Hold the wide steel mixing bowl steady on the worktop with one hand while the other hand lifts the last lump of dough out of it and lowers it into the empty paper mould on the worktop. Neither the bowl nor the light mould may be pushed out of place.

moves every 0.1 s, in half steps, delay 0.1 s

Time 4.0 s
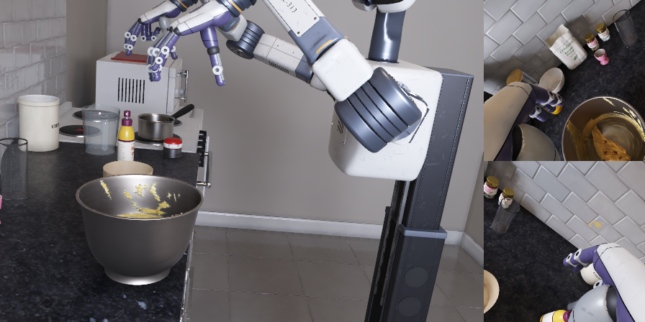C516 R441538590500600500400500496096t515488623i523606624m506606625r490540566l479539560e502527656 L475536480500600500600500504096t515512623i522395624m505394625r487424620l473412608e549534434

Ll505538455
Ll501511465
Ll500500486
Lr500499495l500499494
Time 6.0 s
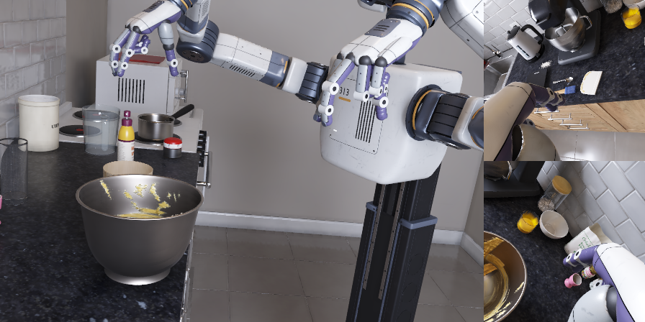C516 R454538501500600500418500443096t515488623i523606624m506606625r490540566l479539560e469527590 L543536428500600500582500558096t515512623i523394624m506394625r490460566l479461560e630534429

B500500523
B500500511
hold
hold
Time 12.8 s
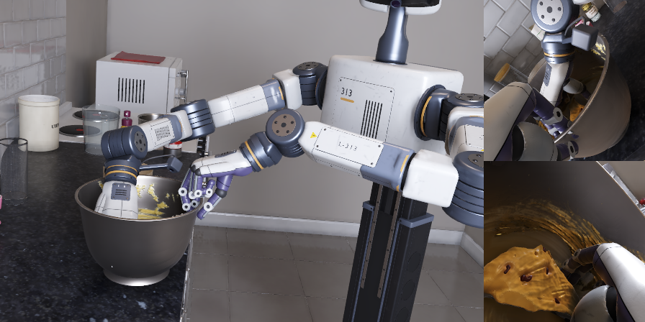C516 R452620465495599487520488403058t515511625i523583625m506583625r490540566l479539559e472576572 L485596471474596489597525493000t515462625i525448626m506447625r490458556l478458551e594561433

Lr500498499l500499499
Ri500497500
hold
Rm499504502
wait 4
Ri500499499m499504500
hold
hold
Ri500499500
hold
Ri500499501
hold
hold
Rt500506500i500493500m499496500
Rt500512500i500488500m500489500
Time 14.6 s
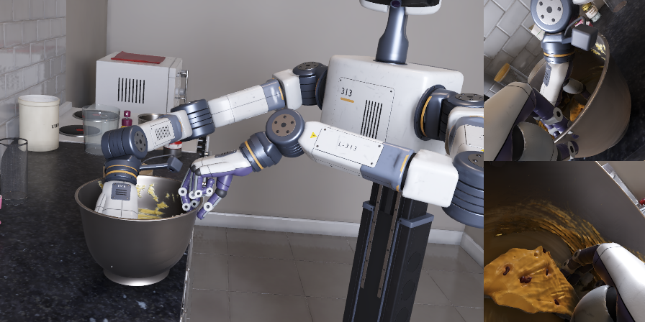C516 R452620465495599487520488403055t515512625i524581626m506582625r490540566l479539559e472576572 L485596471474596489597525493000t515462625i525449626m506447625r490457556l478458551e594561433

R499504497t500512500i500488500m500488500
Rt500511500i500487500m500488500
Rt500510500i500487500m500488500
Rt500511500i500486500m500488500
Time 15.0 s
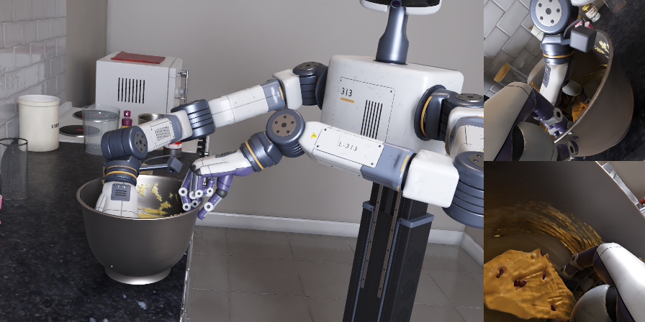C516 R452620465495599487520488403031t515522625i524569626m506568626r490540566l479539559e473576571 L485596471474596489597525493000t515463625i525449626m506447625r490457556l478458551e594561433

Rt500506499i499494499m500497499
Rt501515496i498490497m500493497r500500498l500500499
Rt501523494i498487496m499489496r500500497l500500497
Rt501523494i498486496m499488496r500500497
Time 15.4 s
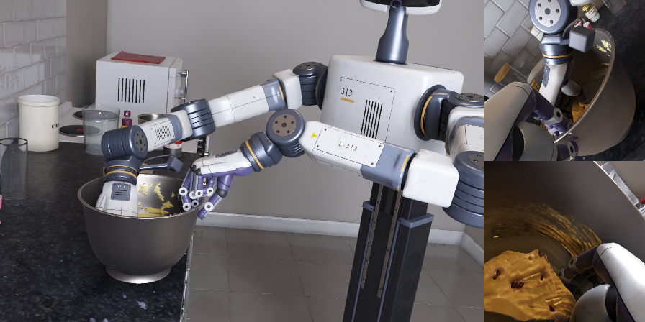C516 R452620465495599487520488403021t515527624i524564626m506562625r490540565l479539558e473576571 L485596471474596489597525493000t515463625i525450626m506447625r490457556l478458551e594561433

R499504502500500500500r500500497l501500497
R500504500r500500497
Rr500500497l501501498
R499504497r500500497l500500498 Lt502488496m500503499
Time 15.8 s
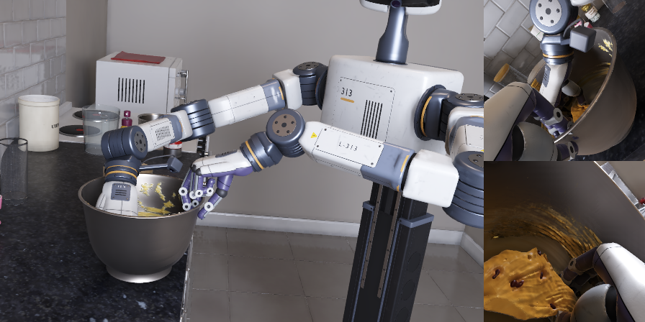C516 R452620465495599487520488403014t515531624i524561625m506560625r491540561l479540555e473576571 L485596471474596489597525493000t515463625i525450626m506447625r490457556l478458551e594561433

Rr500500497l500500498
R499504497l500500498
R499504497r500501498l500501498
R501504496
Rl500501499
R501504496r499501499l500501499
hold
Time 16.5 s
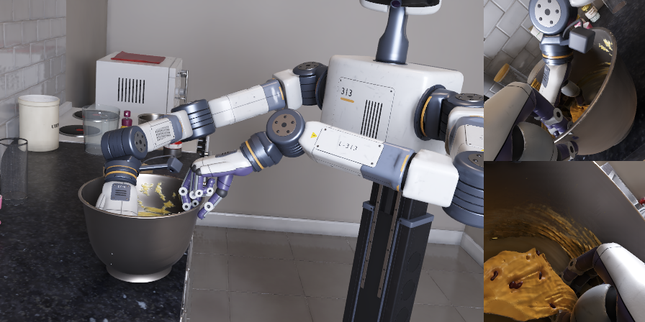C516 R452620464495599487520488403011t515532624i523560625m506558624r490541557l478541551e473576571 L485596471474596489597525493000t515462625i525450626m506446625r490457556l478458551e594561433

R501504496t502516495r499501499
Rr500502499
R501504496i499491497
R501504496
R502504494
R502502494
R502494497
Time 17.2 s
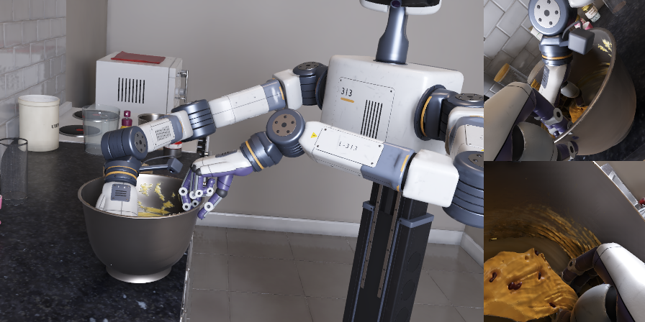C516 R452620464495599486520488403010t515534623i524559625m506557624r490543556l478542551e473576570 L485596471474596489597525493000t515462625i525450626m506447625r490457556l478458551e594561433

R504482498m500494498
R507458500
R512436501t501509497i499494498m500496498
R512420503t500508498i499495499m500497499
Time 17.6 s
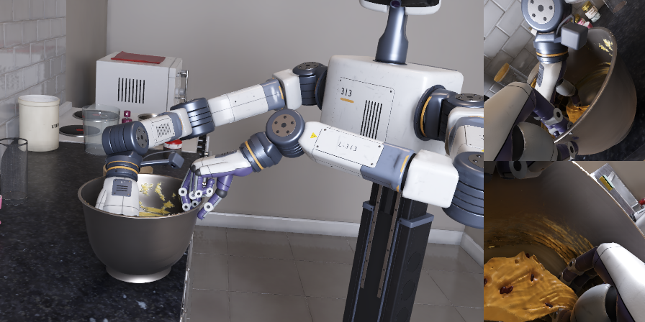C516 R453614464495599487520488403009t515534623i524559625m506557624r490543556l478542551e472573571 L485596471474596489597525493000t515463625i525450626m506447625r490457556l478458551e594560433

R511416505t501510497i499494498m500496498
R509410504t501512497i499492498
R509408504503502499500t501515495i498492497m500494498e488450499
R510404507506502499500t502516495i498492497e489442498
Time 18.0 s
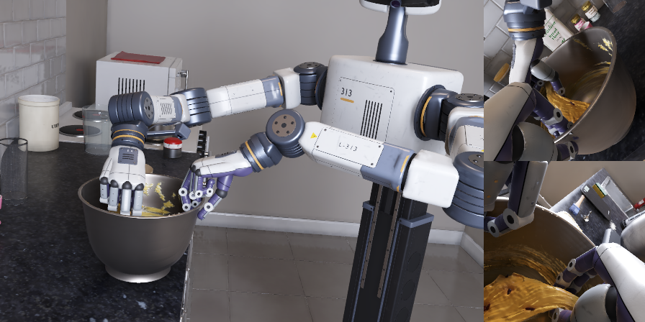C516 R455598464495599487519489403009t515533624i524557625m506557624r490543556l478542551e470566572 L485596471474596489597525493000t515463625i525450626m506447625r490457556l478458551e594561433

R509400508506504499500t502517495i498492497m499494498
R505394511508506498500
R501390513510508500500m499494498
R500386514513508499500i499491497
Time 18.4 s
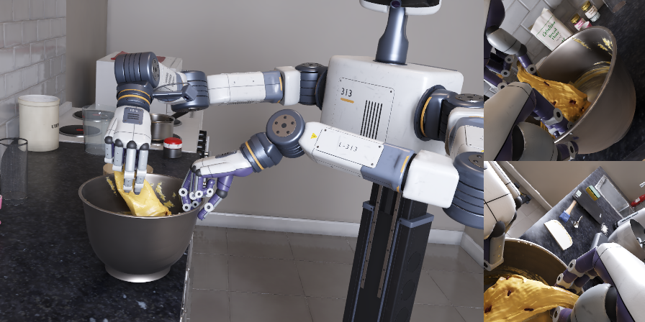C516 R456579467495600492516493401007t515535624i523557625m506556624r490543556l478542551e468555570 L485596471474596489597525493000t515463625i525450626m506447625r490457556l478458551e594561433

R501386516513508499500
R502392511513508499500t502516494m500493497
R500406510510506500500e514432483
R500432507507504500500
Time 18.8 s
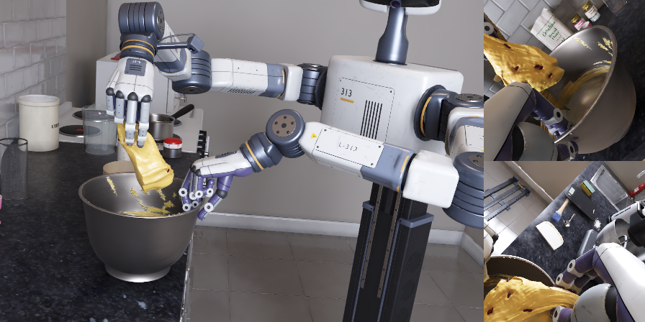C516 R456561469495600499511500401007t515535624i524557625m506556624r490543556l478542551e470545567 L485596471474596489597525493000t515463625i525450626m506447625r490457556l478458551e594561433

R500458507504504501500 Lt503488496m500504498
R501478503
hold
hold
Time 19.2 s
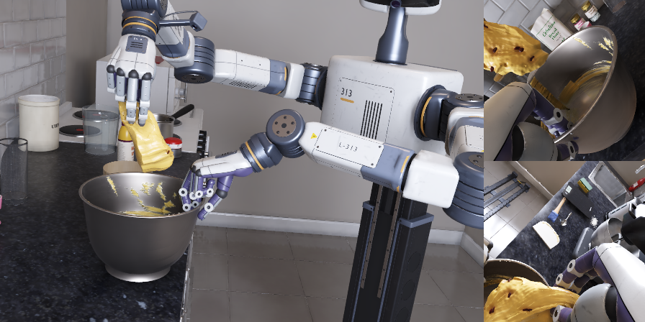C516 R456553470495600502509502400006t515536624i524557625m506556624r490543556l478542551e471537565 L485596471474596489597525493000t515462625i525450626m507447625r490457556l478458551e594561433

hold
R502498501
hold
hold
hold
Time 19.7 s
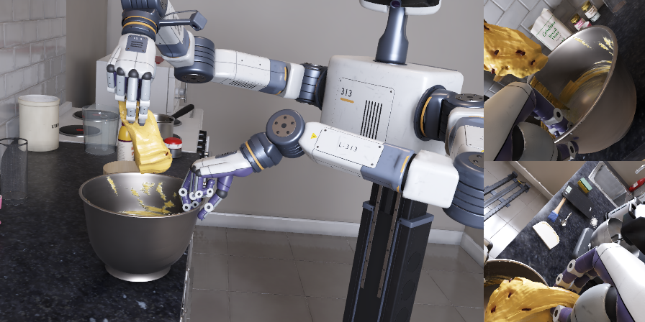C516 R456553470495600502509502400006t515536624i524557625m506556624r490543556l478542551e471537565 L485596471474596489597525493000t515462625i525450626m507447625r490457556l478458551e594561433

R499498509
R495498521
R488498545501502498500
R484498566
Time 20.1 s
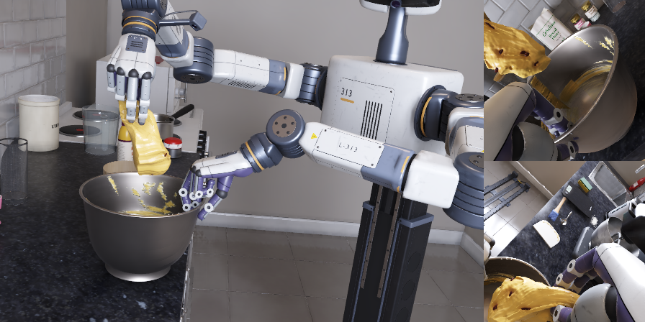C516 R455554472495600502509503400005t515536623i524557625m506556624r490543556l478542551e470538567 L485596471474596489597525493000t515462625i525450626m507446625r490457556l478458551e594561433

R477498591498504499500
R472498605498504499500
R471498613499504497500e474516606
R471500613499504497500e480512603
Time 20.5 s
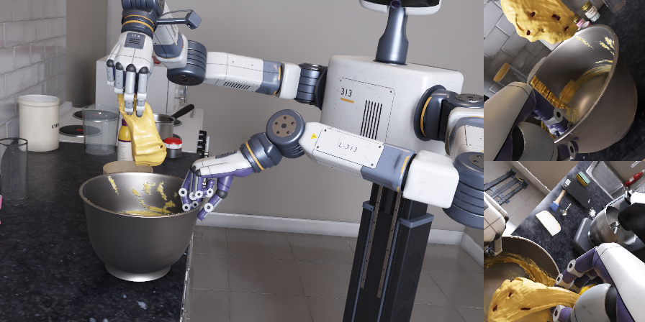C516 R450553492496600501506502400005t515536623i524557625m506555624r490543556l478542551e464542586 L485596471474596489597525493000t515462625i525450626m507447625r490457556l478458551e594561433

R472504612499504497500e487514605
R472506612499504497500
R471510613501504498500
R471516613501504498500 L502502501
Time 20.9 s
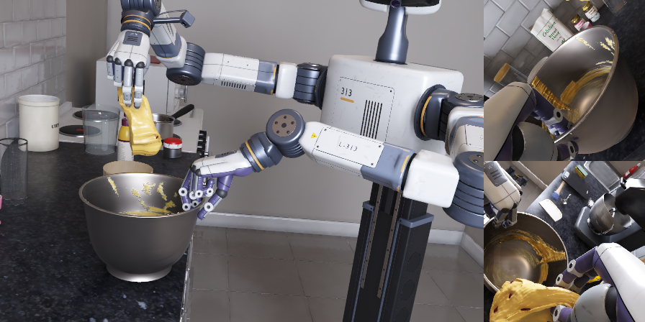C516 R446555511497600500504501400005t515536623i524557625m506555624r490543556l478542551e463544601 L485596471474596489597525493000t515462625i525450626m507446625r490457556l478458551e594560433

R472520612
R472524612499504497500
R472528609
R472532609
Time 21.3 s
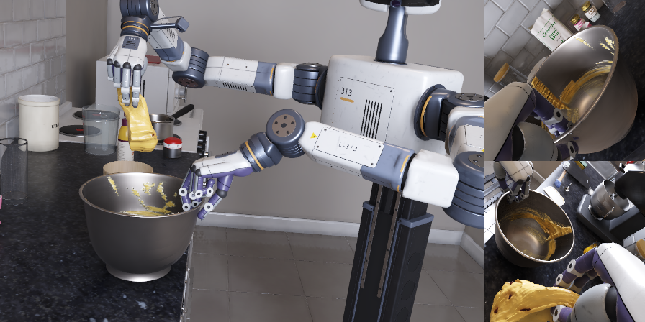C516 R440560535497600500501500400005t515536623i524557625m506555624r490543556l478542551e466550625 L485596471474596489597525493000t515463625i525450626m507447625r490457556l478458551e594560433

R473534607500502500500m500494498
R472534605500504500500 Lt503488496i498505498
R476528592
R480524579501502498500
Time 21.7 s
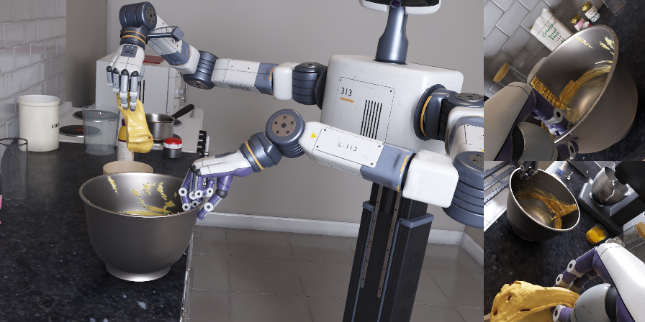C516 R436566553497600500500500400005t515536623i524556625m506555624r490543556l478542551e472552638 L485596471474596489597525493000t515462624i525450626m507446625r490457556l478458551e594561433

R486516556
R492510536
R497504515
R499500504
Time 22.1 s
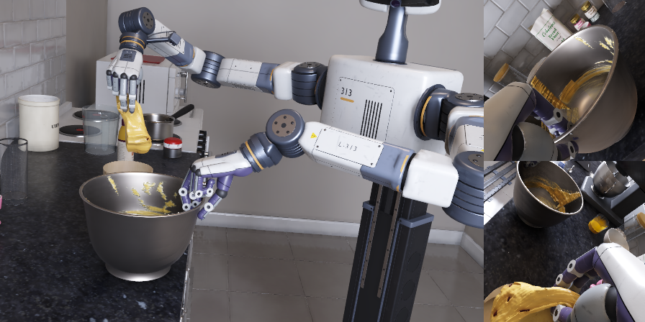C516 R433569563498600500499500400004t515536623i524556625m506555624r490543556l478542551e476552647 L485596471474596489597525493000t515462624i524450626m507446625r490457556l478458551e594561433

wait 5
R503496499
hold
hold
hold
R496504499
